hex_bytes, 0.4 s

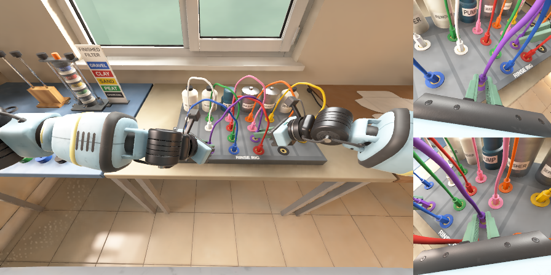R 196 371 355, -51 68 53, 74 2 68, 16. L 6 372 299, 46 69 56, 75 3 -66, 16. Base. Head 0 48. Camera 437, 0 74 67, 100 0 0

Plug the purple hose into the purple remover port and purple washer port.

7EE7FD81B80E7F380AFF37E280481F800800800FF9800800800800800
